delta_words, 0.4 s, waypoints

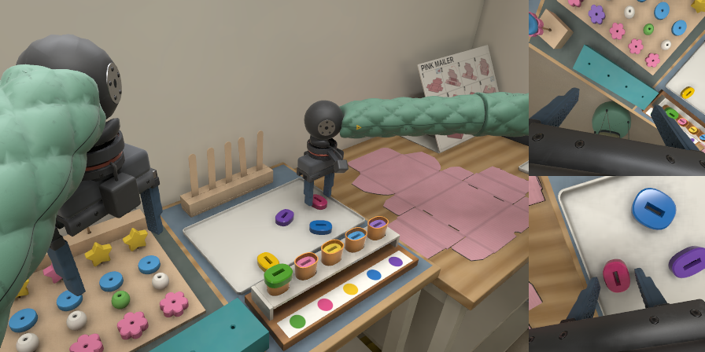R 130 571 805, 0 100 0, -80 0 -59, 54. L -181 328 350, 0 100 0, 53 0 85, 110. Camera 601, -1 54 84, 100 1 0

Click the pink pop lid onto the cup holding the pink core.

R down 5 tipaway 0 close 23 L right 0 tipaway 0
